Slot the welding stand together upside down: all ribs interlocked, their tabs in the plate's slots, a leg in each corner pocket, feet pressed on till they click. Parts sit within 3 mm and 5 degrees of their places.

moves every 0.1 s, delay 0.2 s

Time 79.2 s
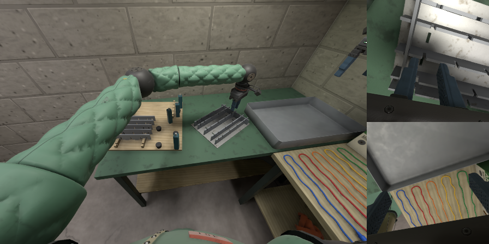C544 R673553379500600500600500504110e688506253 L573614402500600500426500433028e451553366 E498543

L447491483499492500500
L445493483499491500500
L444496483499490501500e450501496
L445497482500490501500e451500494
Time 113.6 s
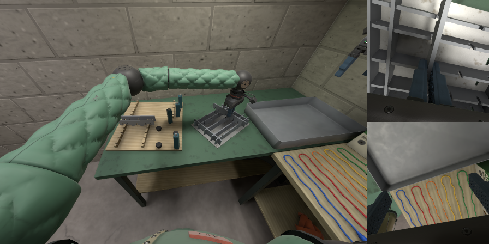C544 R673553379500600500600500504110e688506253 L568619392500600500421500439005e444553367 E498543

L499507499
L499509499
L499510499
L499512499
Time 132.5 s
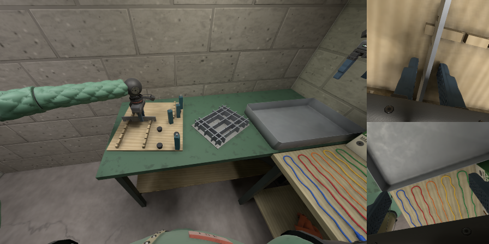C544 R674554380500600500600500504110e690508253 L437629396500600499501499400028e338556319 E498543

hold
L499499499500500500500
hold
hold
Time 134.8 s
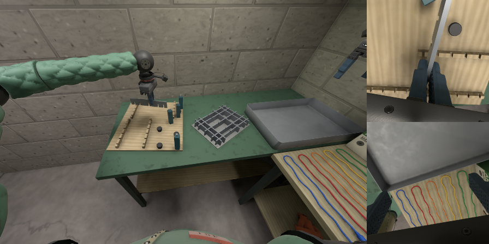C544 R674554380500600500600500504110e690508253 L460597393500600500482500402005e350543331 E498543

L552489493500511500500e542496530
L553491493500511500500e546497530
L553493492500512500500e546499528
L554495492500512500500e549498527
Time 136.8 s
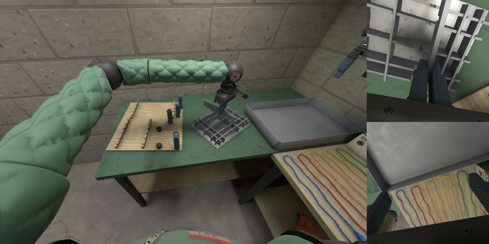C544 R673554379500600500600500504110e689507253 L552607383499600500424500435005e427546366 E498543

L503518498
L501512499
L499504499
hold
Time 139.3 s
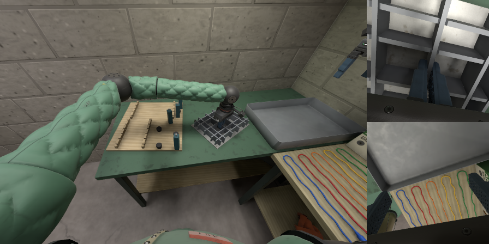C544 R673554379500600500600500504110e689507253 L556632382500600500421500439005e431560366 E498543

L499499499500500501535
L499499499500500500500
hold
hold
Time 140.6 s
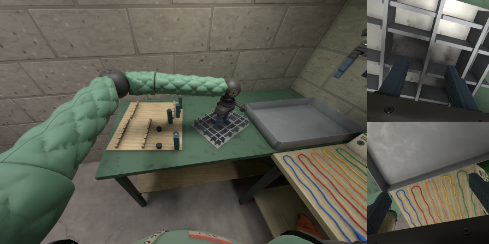C544 R673554379500600500600500504110e689507253 L554623383500600500422500437050e429555366 E498543

L473482510500487500500
L469481513500484500500
L465486513500482500500
L463485515500481500500
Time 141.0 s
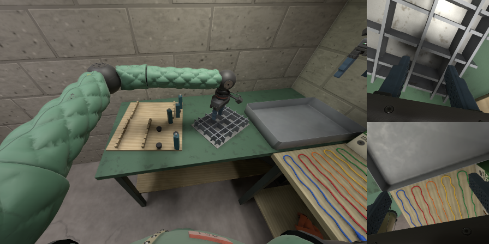C544 R673554379500600500600500504110e689507253 L546615386500600500432500427050e421550365 E498543

L463487515500481500500e475496495
Re497494508 L463489514500480500500e475495494
L463490514500480500500e477495494
L462491514500480500500
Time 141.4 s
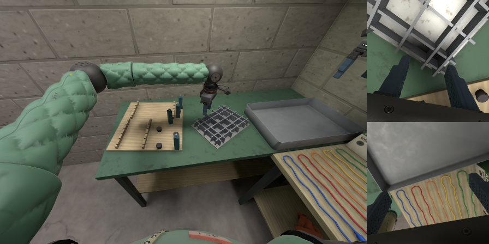C544 R673555379500600500600500504110e689508253 L532610393500600500454500411050e408548363 E498543

L462490515500481500500
L461492515500480500500
L459492516500481500500
L458491517500481500500e477498491
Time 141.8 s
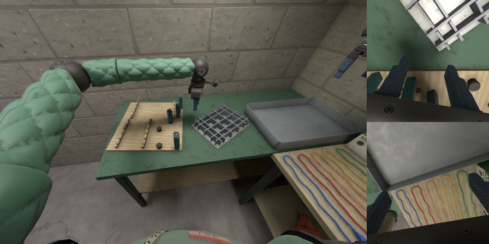C544 R674554379500600500600500504110e689507253 L517606399500600500481500402050e396545359 E498543

L460492516500484500500e479495491
L465494513500488500500e482498492
L473497509500492500500
L482498506
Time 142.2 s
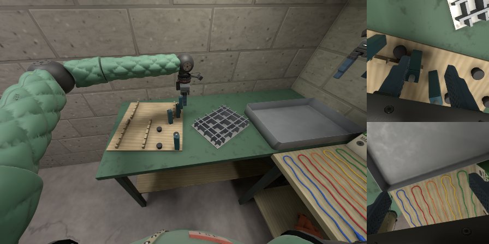C544 R674554379500600500600500504110e689507253 L498603406500600500509500400050e382543353 E498543

L490500504
L496500501
L499499499
hold
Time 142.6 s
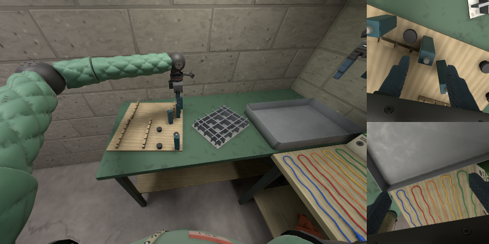C544 R674555379500600500600500504110e690507253 L492604409500600500514500401050e379544351 E498543

hold
hold
L499506499500501500500
L499515499500502500500
L499524499500503500500
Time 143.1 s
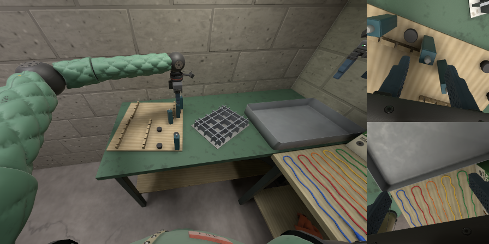C544 R674555379500600500600500504110e689507253 L492604409500600500514500401050e378545352 E498543

L499527499500504500500
L498523499
L499517499500502500500e506509503
L499508499
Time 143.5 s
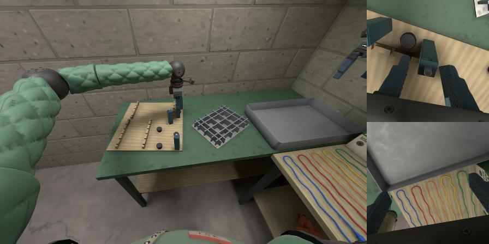C544 R674555379500600500600500504110e689507253 L492614409500600499509499400050e379549352 E498543

hold
hold
hold
L499499499501500500460
L499499499501500500460
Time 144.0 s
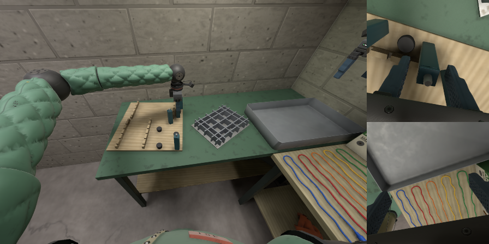C544 R674554379500600500600500504110e689507253 L492617409500600499508499400050e379550352 E498543

L499498499500500500460
L499498499500500500462
hold
hold
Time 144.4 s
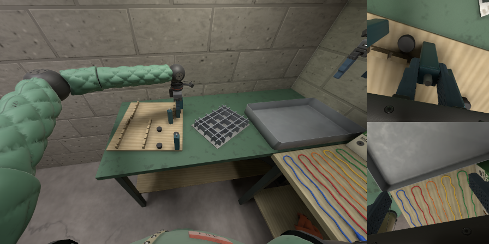C544 R674554379500600500600500504110e689507253 L492617409500600500508500400024e379550352 E498543

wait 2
L500490499
L501481498
L505476498500499500500
L510476497500498499500
L516478496501497499500
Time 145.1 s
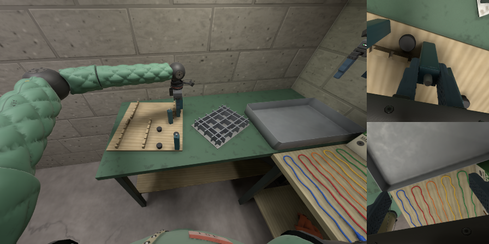C544 R674554379500600500600500504110e689507253 L492613409500600500508500400024e379548352 E498543

L520481495501496499500e520492509
L525484494501496500500
L530486494501495499500
L536488493501494499500
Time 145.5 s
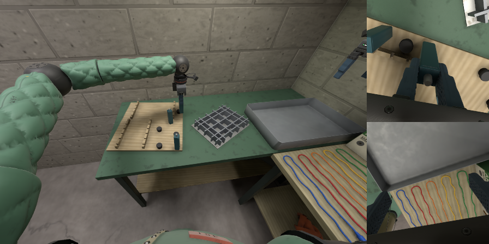C544 R674554379500600500600500504110e689507253 L498606408501600501512501401024e383545354 E498543

L540491492501493499500e535499513
L545493490502492499500e542496514
L550494489503491498500
L553496489503490498500
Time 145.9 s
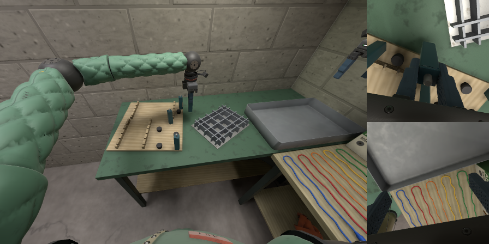C544 R674555379500600500600500504110e689507253 L513602406501600502520502402024e394543358 E498543

L555498490503490498500
L555501489502489499500e555503511
L556501488503489499500e557501509
L556501489503489499500e556501506
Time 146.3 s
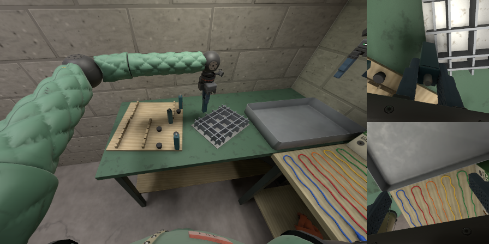C544 R674554379500600500600500504110e689507253 L538601401503600507536505407024e416542364 E498543

L556502489503490498500e557503504
L555501489503490499500
L554501489503491499500
L552502489502492499500
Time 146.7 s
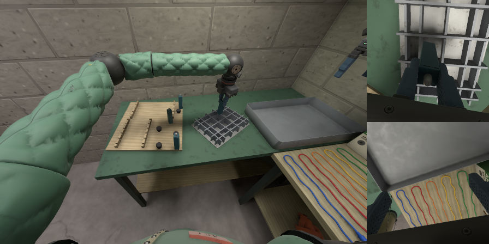C544 R673553379500600500600500504110e688506253 L558601398503599510548507413024e432540366 E498543

L547503490502493499500e555506496
L539502492502495499500e547504495
L531502493502496499500e540506495
L520502495e529507495
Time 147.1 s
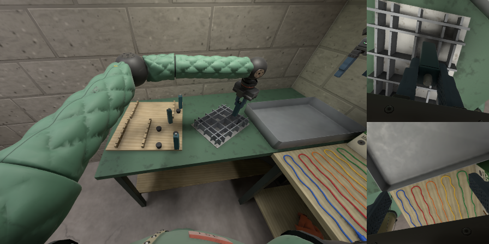C544 R673554379500600500600500504110e688506253 L580603394502599513559510419024e453542366 E498543

L512502496
L504500498
L501497499
hold
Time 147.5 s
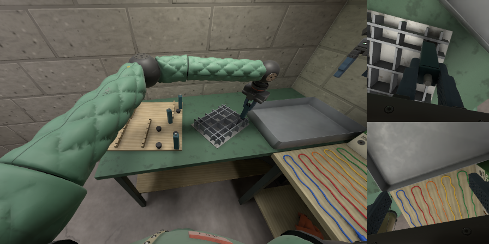C544 R673553379500600500600500504110e688506253 L590605393502599515561511422024e463541364 E498543

hold
L499502499
L499505499
L499505499
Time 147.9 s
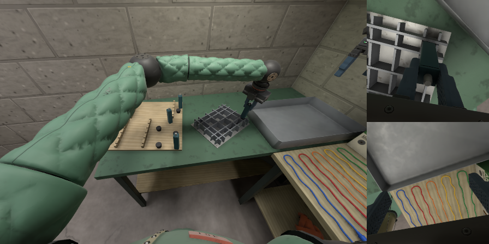C544 R673553379500600500600500504110e688506253 L590605393502599515561510422024e464542364 E498543

L499502498
L499500497
L498498495
L498498495
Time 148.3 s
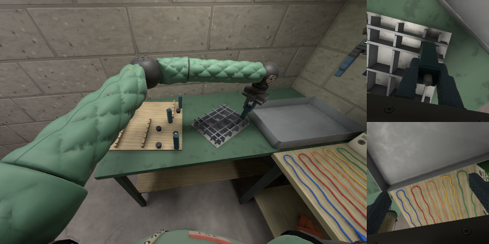C544 R673553379500600500600500504110e688506253 L590607393502599515561510422024e464543364 E498543

L498498496
L499500498497500501500
L499502501493500501500
L500506504490500502500
